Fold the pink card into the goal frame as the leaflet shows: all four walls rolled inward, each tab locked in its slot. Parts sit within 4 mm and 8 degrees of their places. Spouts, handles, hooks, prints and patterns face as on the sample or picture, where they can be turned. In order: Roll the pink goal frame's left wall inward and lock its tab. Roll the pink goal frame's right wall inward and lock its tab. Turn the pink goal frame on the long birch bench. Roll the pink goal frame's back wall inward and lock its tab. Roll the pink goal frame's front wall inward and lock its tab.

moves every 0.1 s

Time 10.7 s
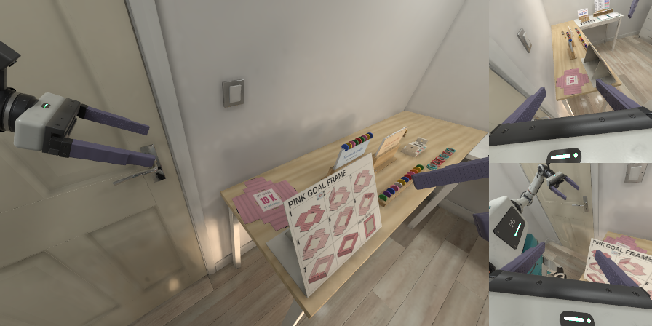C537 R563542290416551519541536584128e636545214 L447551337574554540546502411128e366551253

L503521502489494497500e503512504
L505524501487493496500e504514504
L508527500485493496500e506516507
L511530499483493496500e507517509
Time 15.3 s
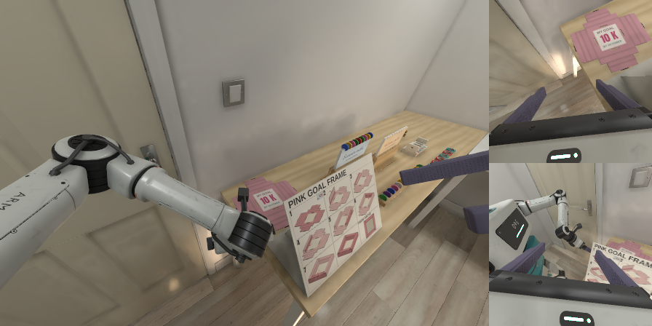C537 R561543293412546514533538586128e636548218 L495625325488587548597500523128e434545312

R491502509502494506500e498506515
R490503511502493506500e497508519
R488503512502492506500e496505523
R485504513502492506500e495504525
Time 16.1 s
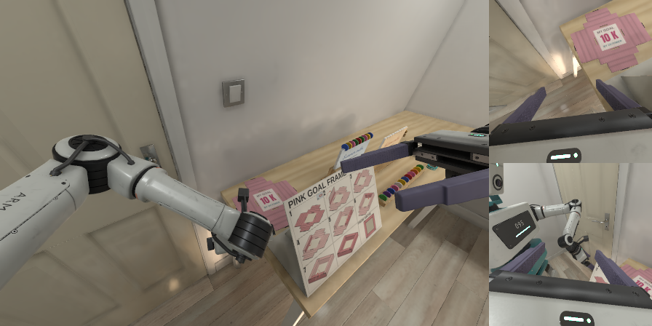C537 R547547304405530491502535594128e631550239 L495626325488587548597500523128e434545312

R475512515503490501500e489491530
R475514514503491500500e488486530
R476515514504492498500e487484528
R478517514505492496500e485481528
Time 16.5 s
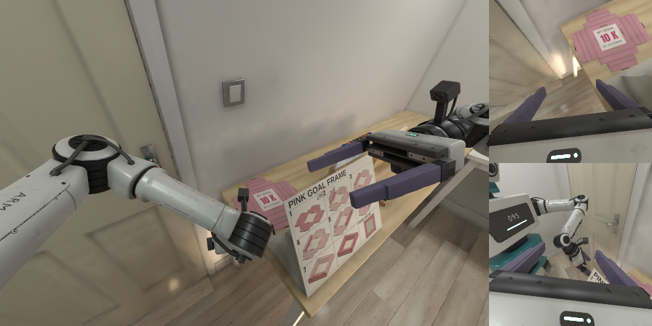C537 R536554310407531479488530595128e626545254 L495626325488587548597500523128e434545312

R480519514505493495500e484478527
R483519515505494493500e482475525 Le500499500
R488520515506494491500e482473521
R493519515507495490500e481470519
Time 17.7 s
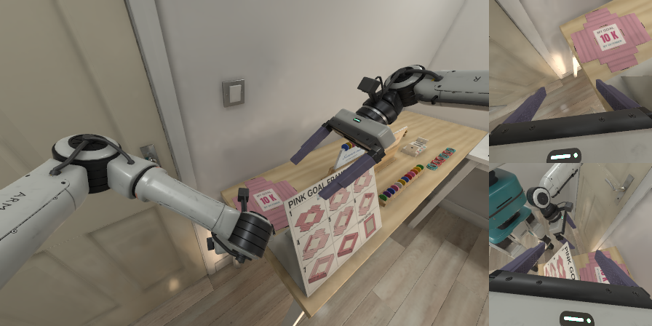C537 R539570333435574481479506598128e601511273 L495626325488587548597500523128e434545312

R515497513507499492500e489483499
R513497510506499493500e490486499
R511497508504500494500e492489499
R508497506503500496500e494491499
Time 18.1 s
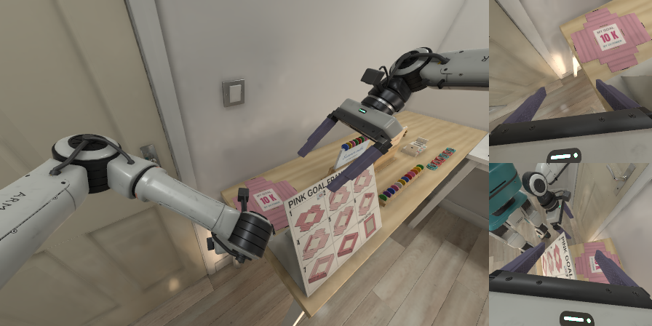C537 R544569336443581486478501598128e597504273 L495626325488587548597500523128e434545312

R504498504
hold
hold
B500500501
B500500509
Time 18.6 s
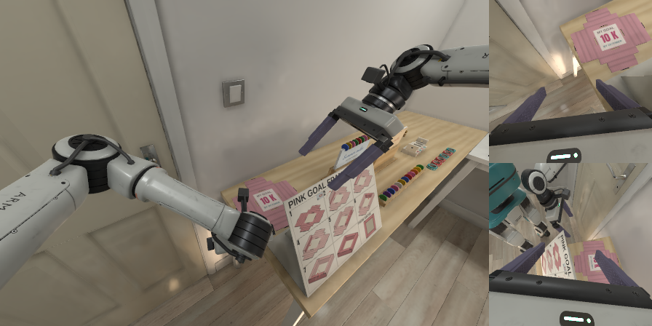C537 R545568338444582487478500598128e596503273 L495626325488587548597500523128e434545312

B500500523
L499500500 B500500539
B500500552
B500500561
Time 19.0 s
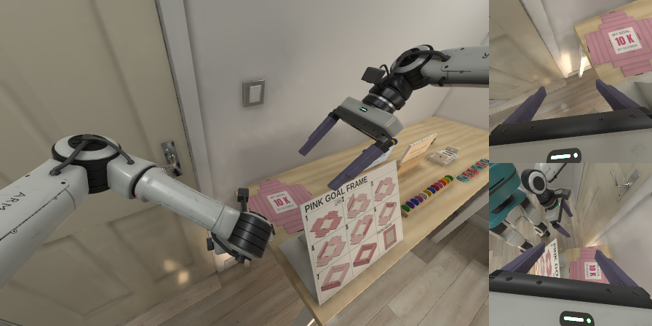C537 R545568337444582487478500598128e596503273 L495626325488587548597500523128e434545312

R499500500 L499500500 B500500566
B500500567
B500500563
B500500554
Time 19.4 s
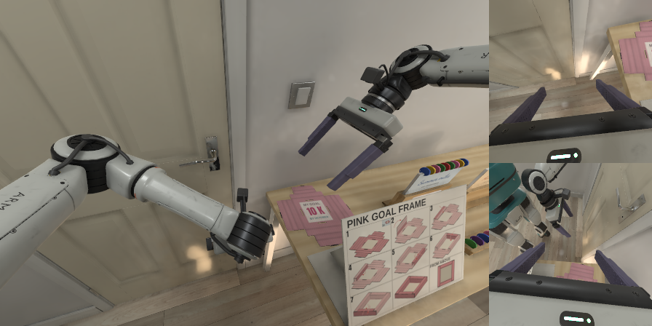C537 R544568337444582487478500598128e596503273 L495626324488587548597500523128e434545312

B500500542
L501500500 B500500528
R501500500
R502500500 L502500500 B506500495
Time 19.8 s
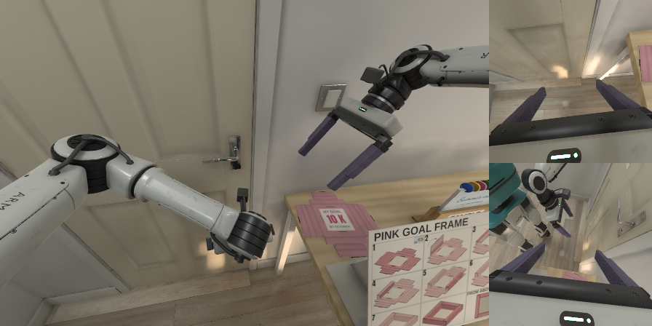C537 R545568337444582487478500598128e596503273 L495626325488587548597500523128e434545312

B515500484
B518500481
L500501502500500500500 B512500489
hold
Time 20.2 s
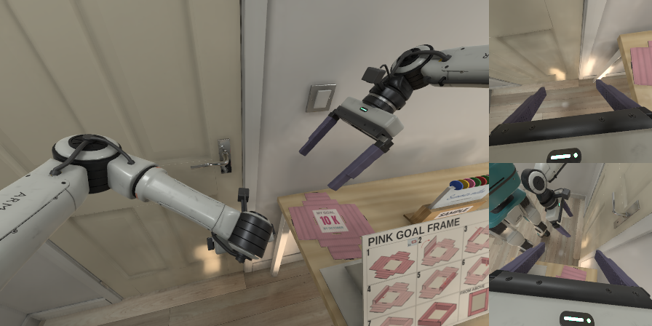C538 R545569337444582487478500598128e596503272 L495626324488587548597500523128e434544311

B500500500
B501500498
L500501501 B502500497
B504500496
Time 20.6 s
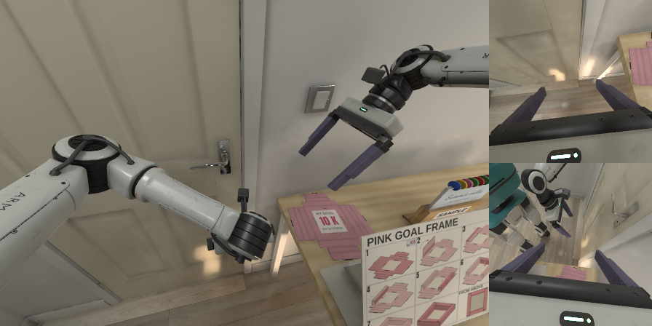C537 R545569337444582487478500598128e596503272 L495626325488587548597500523128e434545312

B505500495
B506500494
B506500494
B507500493
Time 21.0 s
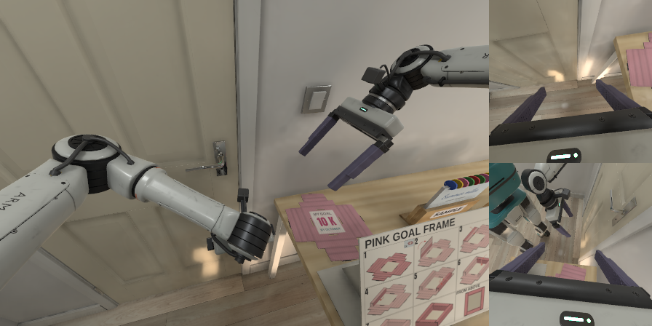C537 R545568338444582487478500598128e596503273 L495626325488587548597500523128e434545312

B508500492
B509500491
B509500491
B509499491
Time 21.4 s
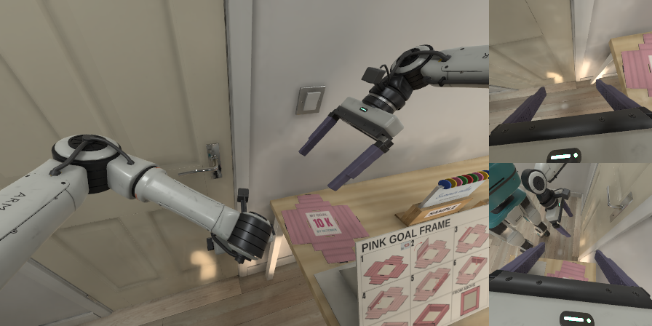C537 R545568338444582487478500598128e596503273 L495626325488587548597500523128e434545313

B509499490
B510500490
B510500490
B511500489
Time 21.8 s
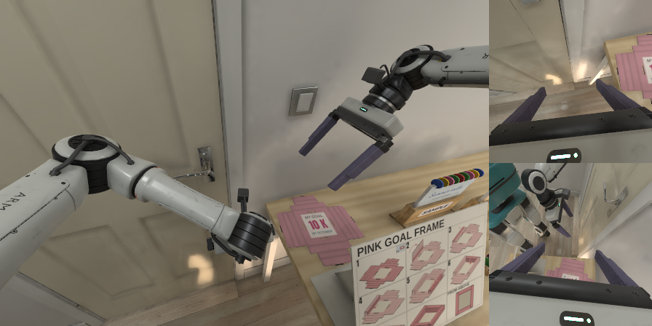C537 R545568338444582487478500598128e596503273 L495626325488587548597500523128e434545312

B511500489
B510500489
B510500490
B510500490
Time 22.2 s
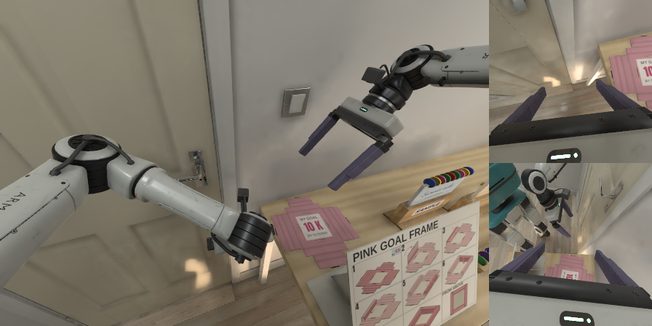C537 R545568338444582488478500598128e596503273 L495626325488587548597500523128e434545312

B510500490
B510500490
B509500490
B509500491
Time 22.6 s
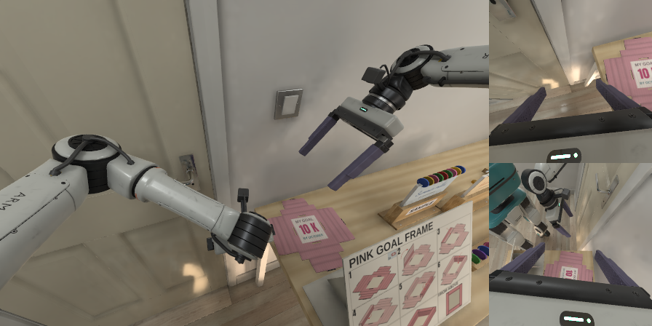C537 R545568337444582487478500598128e596503273 L495626325488587548597500523128e434545312

B508500492
B508500492
B507500493
B506500494
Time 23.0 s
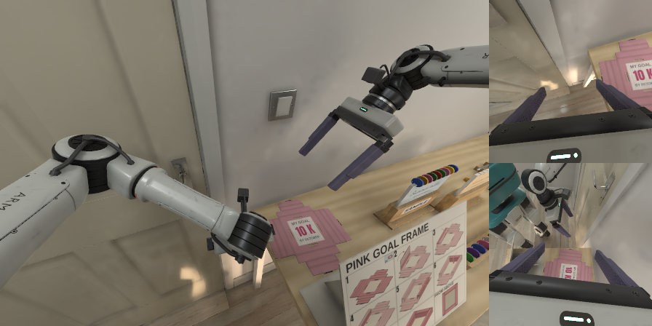C537 R545568338444582487478500598128e596503273 L495626325488587548597500523128e434545312

B505500494
B505500495
B504500496
B503500497
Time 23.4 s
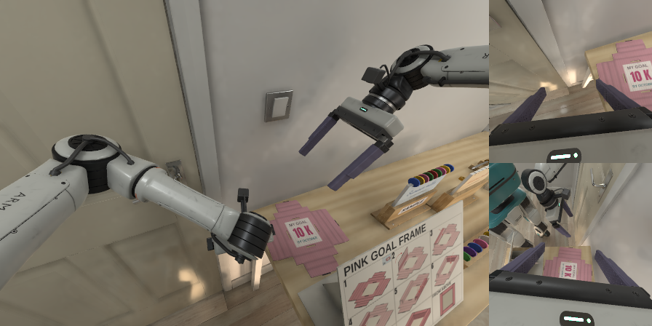C537 R545568338444582487478500598128e596503273 L495626325488587548597500523128e434545313

hold
B501500499
hold
hold
hold
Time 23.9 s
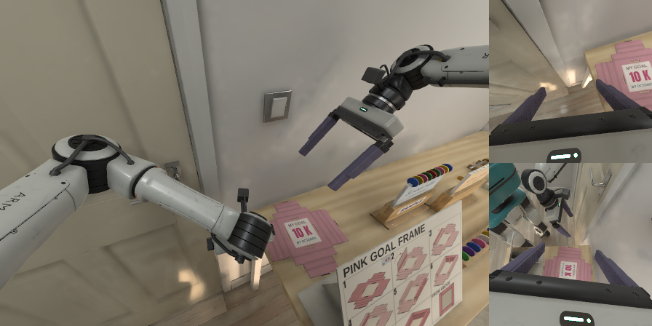C537 R545568338444582487478500598128e596503273 L495626325488587548597500523128e434545312

hold
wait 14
R500504502500500500460 L512505506500500500460
R501508504500500500460 L525511512499500501460
R502510506500500500460e502510504 L534515516499500501460
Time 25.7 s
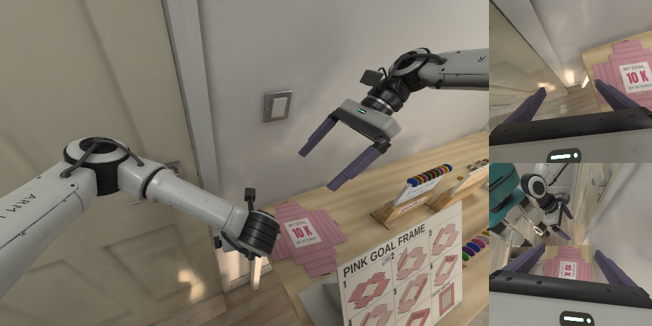C537 R545569338444582487478500598126e596504274 L499627327488587548597500523128e439547312

R502511506500501499460e503512505 L538517519499499501460
R501511506500501499460e501511504 L541518520499499501460
R500511506500500500460e500511504 L541519520499500500460
R501511506500500500460e499510505 L536518518499500500460
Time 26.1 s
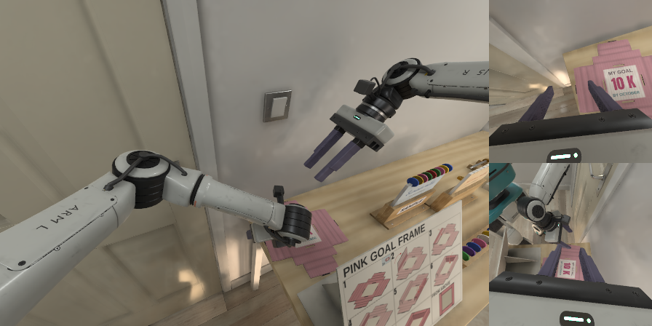C537 R545574341444582488479500598045e596510276 L516635335485588546597503525088e457552310

R501510506500501499464e500509504 L530516514499500500460
R501510505e501509503 L522515510
R501509505e500509503 L515514508500501500461
R501509505e499509503 L508515505
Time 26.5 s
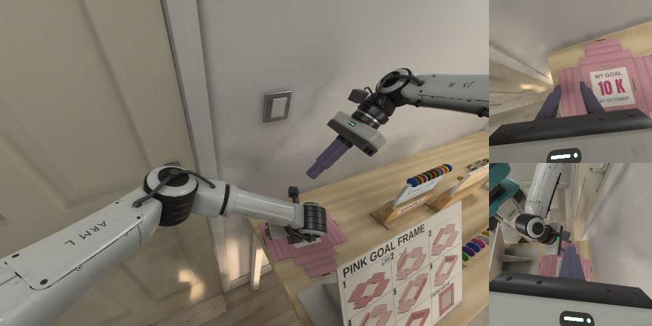C537 R546580343445583488480501598000e596514278 L528643341485588544597505525048e468558305

R501507504e500508502 L502515502500500500500
R500504502e501505500 L500513500
R500501501 L500510499
L500506500
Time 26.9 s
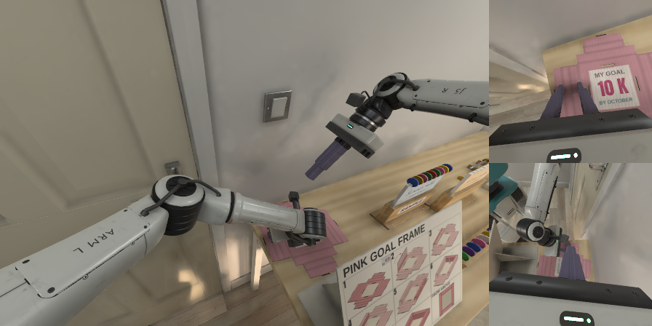C537 R546581345445583488480500598000e596516279 L529649341484588544597505525035e470561303

hold
hold
hold
hold
R500505500 L500503500
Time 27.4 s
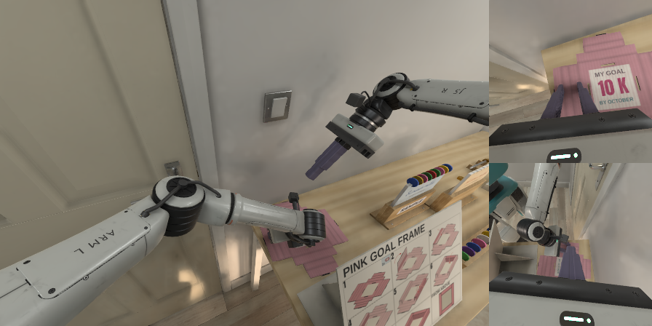C537 R546582345445583488480500598000e596516279 L529649341485588544597504525034e470561303

R499511500 L499504500
R499517500501500499500 L497504499
R499522500 L493504499
R499531499 L487504497
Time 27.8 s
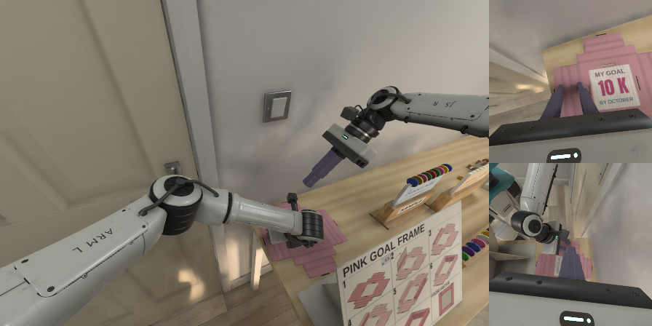C537 R546590344446583489480500598000e597519279 L528649341486588545597503525035e469561304

R498539499 L480504496
R497544499500500499500 L476504495
R497546499 L475504495
R497547499500501499500 L476504495
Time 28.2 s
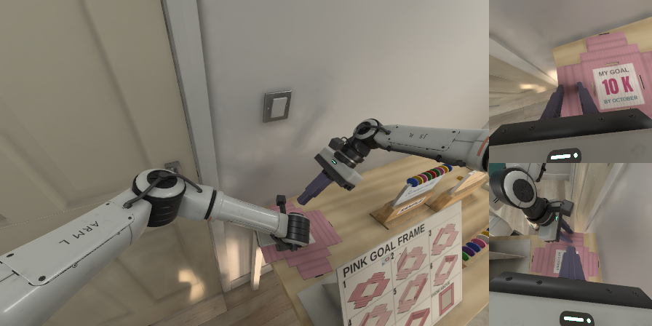C537 R545610344446584489480500598000e597528282 L519649339486588545597502524035e461560307

R497547500500501499500 L478504496
R498543499 L482504497
R498537500501500499500 L487504498
R498529500
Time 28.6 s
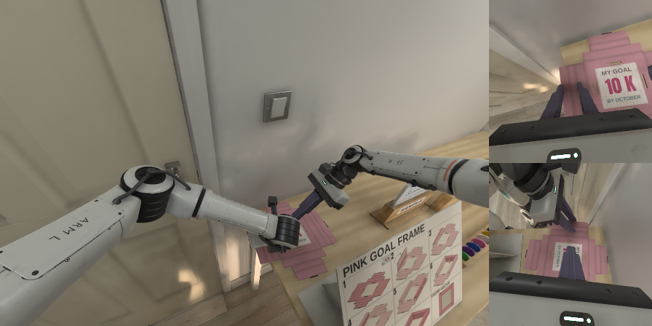C537 R543628343447584489480500598000e595540284 L514649338486588545597503524035e455559309

R499522500500500499500 L497504499
R500512500
hold
hold
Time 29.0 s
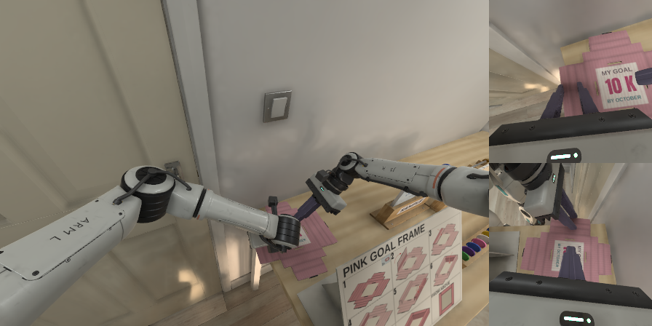C537 R543632343448585489480500598000e593543284 L514649338486588545597503525035e455559309

R505510502501500498500 L494495498
R509521504501499496500 L489486497
R509523503501499496500 L480486495
R508521503501500496500 L471493492500499500500
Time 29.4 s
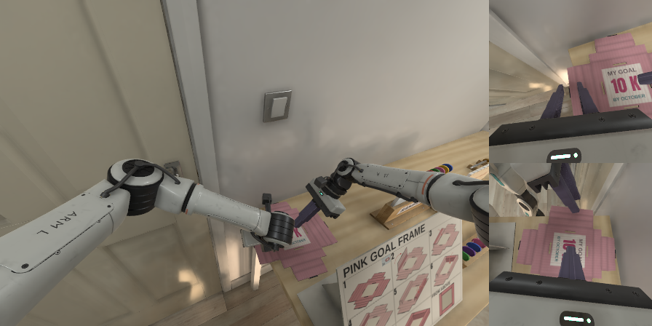C537 R547640344452587490479500598000e591547285 L507645336485588545597504525035e450556310

R506519502501500496500 L468498490e473493504
R503516501 L470500491
R501514501500500498500 L473501493500499501500
R500513500 L478501493
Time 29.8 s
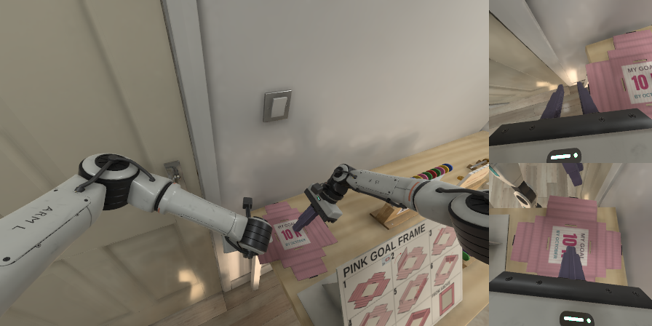C537 R548647345455589490479501598000e587552285 L495644332484588545597504526035e438554311

R500511500 L487501496
R500508500
R498505499500500501500 L500500500
R495505498500500502500
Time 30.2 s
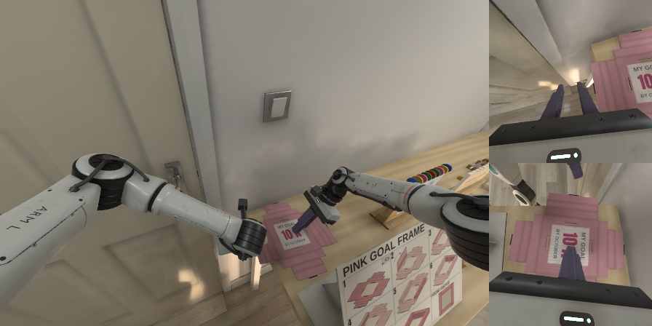C537 R548649345455589490479500598000e586554286 L492645332484588545596504526035e436554311

R490505496499500504500
R486504494499499505500
R486505493499499505500
R489505494498500504500
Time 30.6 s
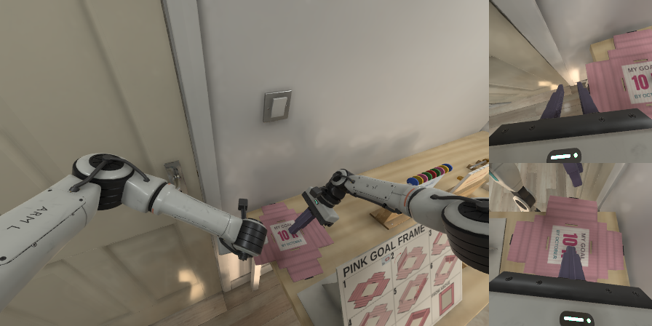C537 R544649344449586490479499598000e587555285 L492645332484588545596504526035e436554311

R495508496
R498511497
hold
hold
hold
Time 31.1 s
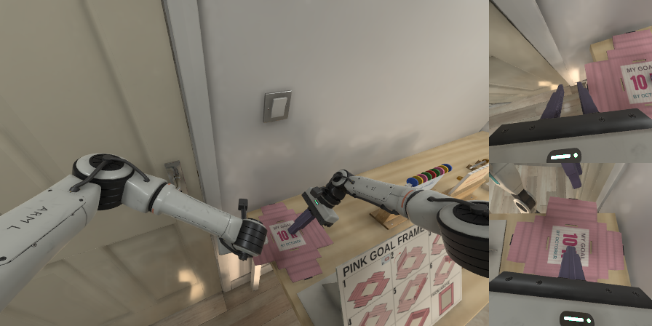C537 R544649344448585489479500598000e586557285 L493645332484588545596504526035e436554312

hold
L500501501
L500501502
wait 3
L502506502
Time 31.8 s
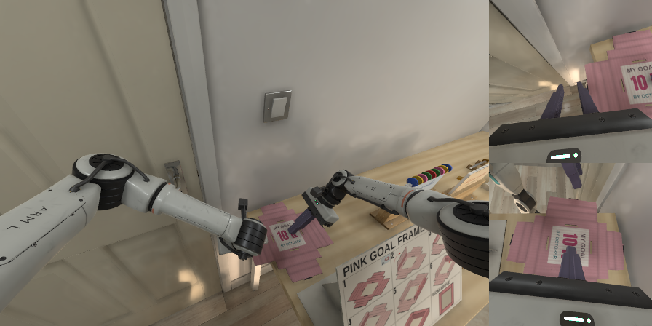C537 R544649344448585489479500598000e586557285 L493645332484588545596504526035e436554312

L504511502
L504513502
L504511503500501500500
L504508502
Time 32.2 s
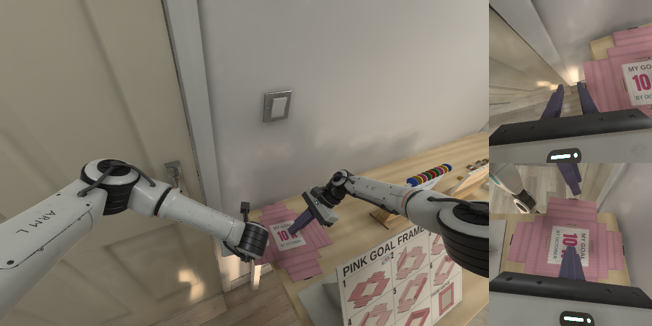C537 R544649344448585489479500598000e586557285 L494649333484588545596505526035e438557311

L505505502
L508502503
L510499503
L507499503
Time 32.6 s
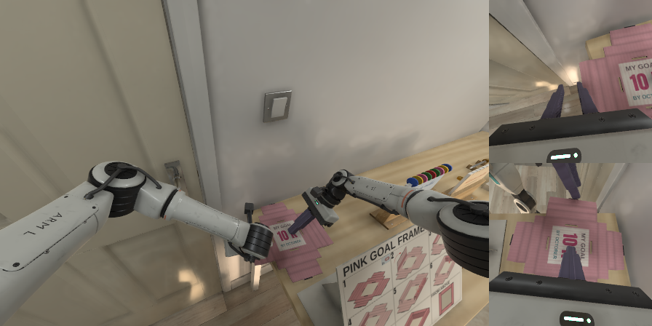C537 R544649344448585489479500598000e586557285 L496650333483588545597505526033e441558311

hold
hold
L505495502
L504491502
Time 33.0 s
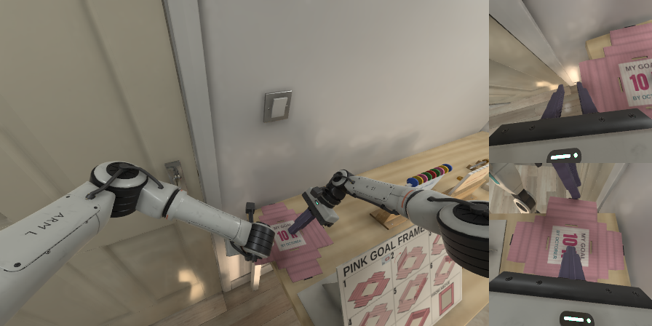C537 R544649344448585489479500598000e586557285 L497650333483588544596506526033e441558311

L505489502
L507488503
L508487503499500500500e505489502
L510486504499500501500
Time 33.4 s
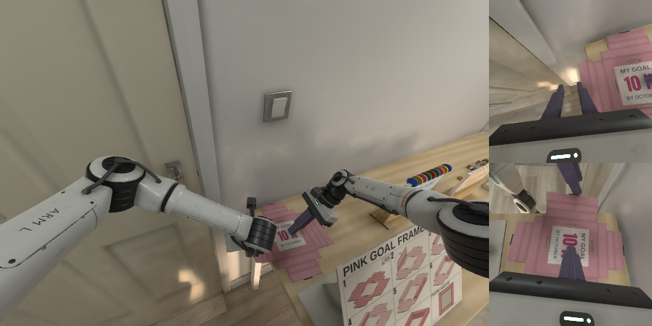C537 R544649344448585489479500598000e586557285 L498645334482588544596507526033e442555312

L513487504500501502500
L516488505500501503500
L519491506499500502500
L522495507499500501500
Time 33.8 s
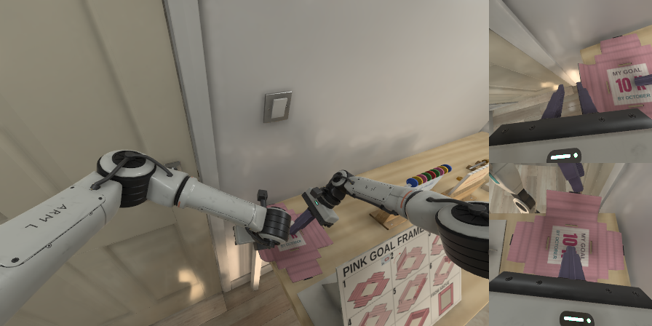C537 R544649344448585489479500598000e586557286 L502639335477588543596512526033e448552312

L524499507
L521501507
L508493503501501496500
L496486500502501494500
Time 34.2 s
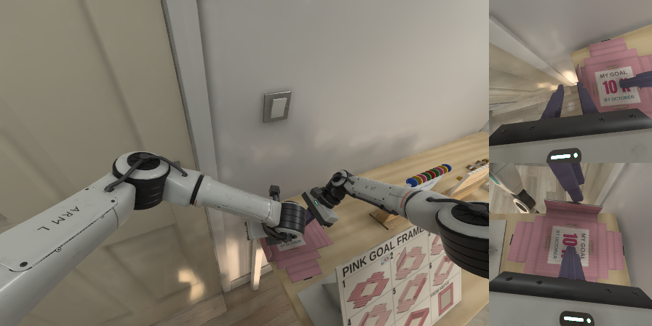C537 R543649344448585489479500598000e585557285 L509637337479588543596511525034e453552311

L492497499502500493500
L494514499501500493500
L500527501501500493500
L506530503502500494500
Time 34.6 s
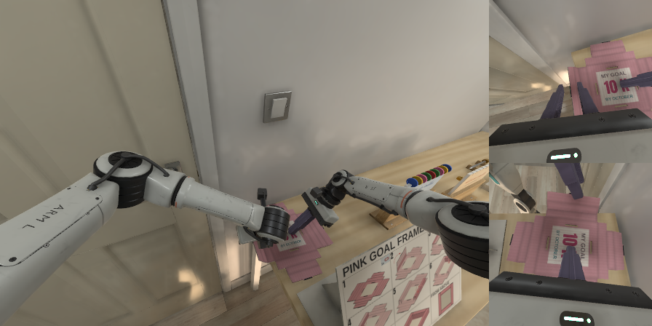C537 R544649344448585489479500598000e586557285 L507641336489588545597500525035e445554312

L511515504
L514496504500500501500
L517492505498500505500
L518497506497500508500
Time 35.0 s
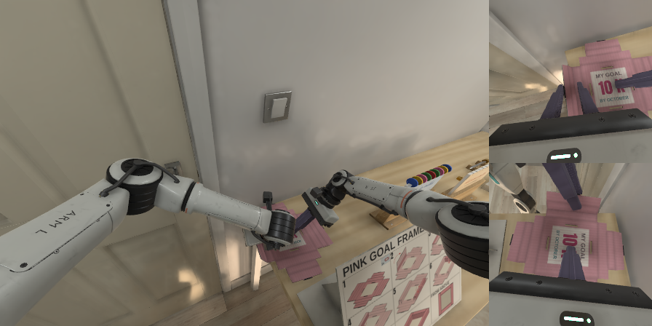C537 R544649344448585489479500598000e586557285 L512643337489588546597499525035e452556310

L511502504497500509500
L503505501497500509500
L500505500499500506500
hold
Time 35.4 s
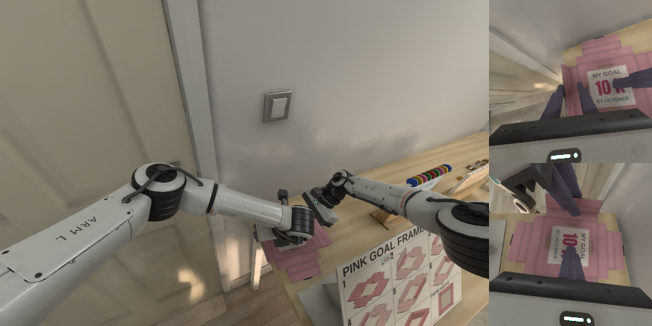C537 R544649344448585489479500598000e586557285 L515644338476587542596514525035e462557308

hold
L500501501499500499465
hold
L500501501500500500500
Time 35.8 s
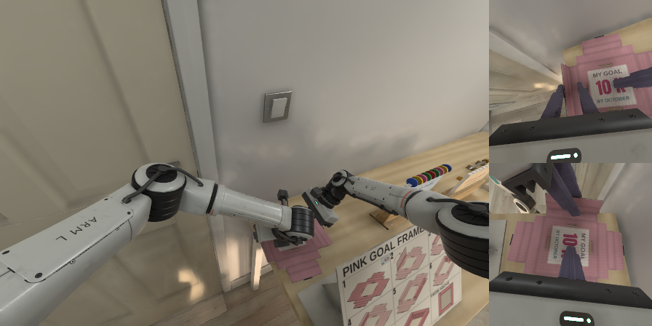C537 R544649344448585489479500598000e586557285 L515644338476588542596514525035e461557308

L501501501
hold
hold
hold
hold
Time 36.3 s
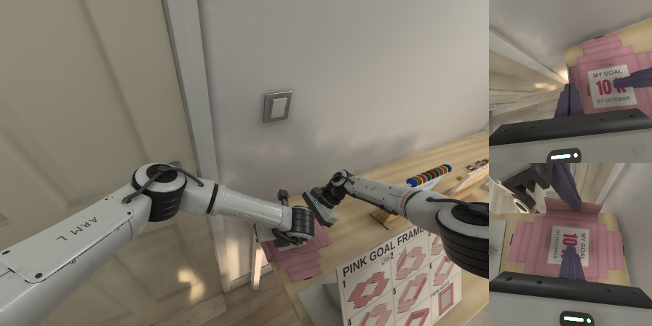C537 R544649344448585489479500598000e586557285 L515644338476587542596514525002e462557308

L507496503499500504500
L513490505498500509500
L515486506497500511500
L512487505498500510500
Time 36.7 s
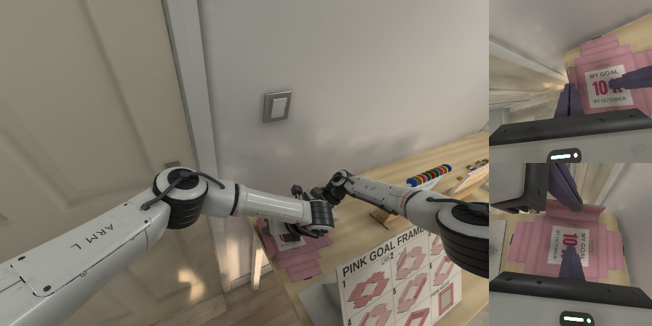C537 R544649344448585489479500598000e586557285 L519639339464585538593529524002e472556304

L501498502498500508500
L489510498499500508500
L482517497498500509500
L480520496498501509500
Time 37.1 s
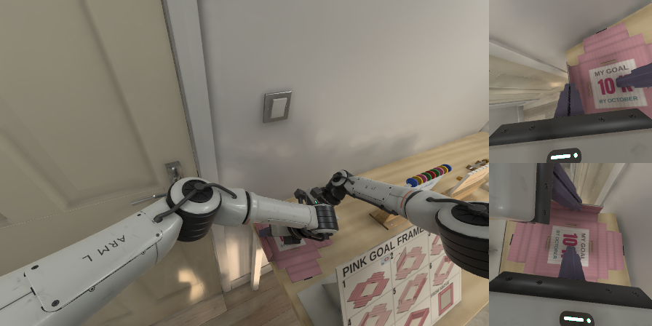C537 R544649344448585489479500598000e586557285 L515643338454581536589540523002e478559300

L482521497
L486520498501500501500
L496508500502500495500
L503492502502500491533
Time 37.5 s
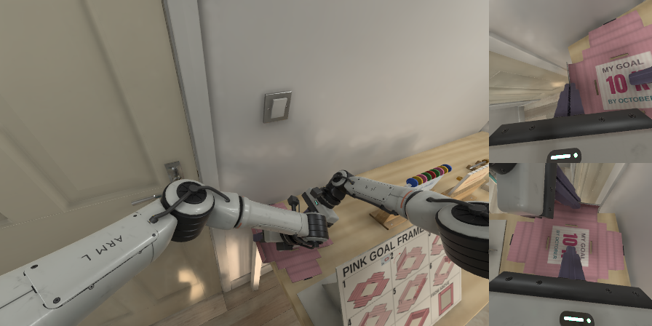C537 R544649344448585489479500598000e586557285 L511647337456582537590538523002e475561301

L504489502501500493500
hold
hold
hold
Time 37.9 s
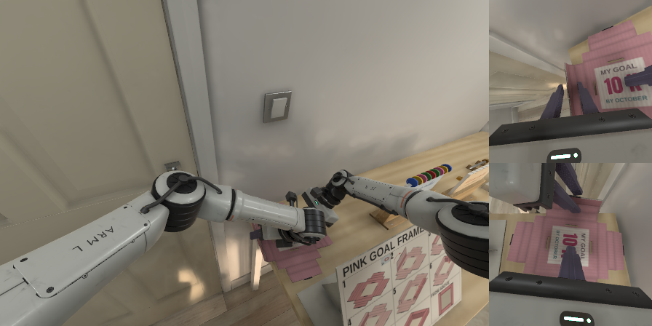C537 R544649344448585489479500598000e586557285 L512644337459583538591534524035e471559304

hold
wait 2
L501488502502500493500
L499476501504500485500
L487477499504500483500
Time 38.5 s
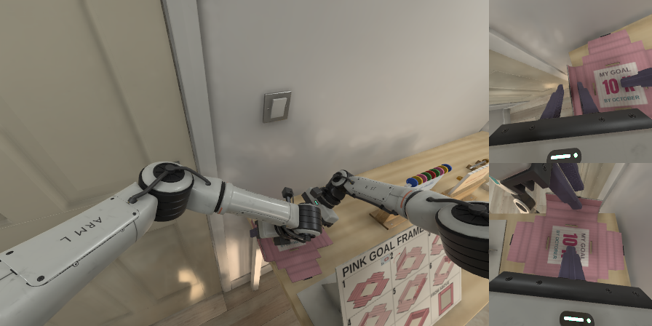C537 R544649344448585489479500598000e585557285 L512639337469586541594523525035e462554308

L477487495504500484500e444483515
L477501495502500489500
L483513496501500494500
L504518501501499495500
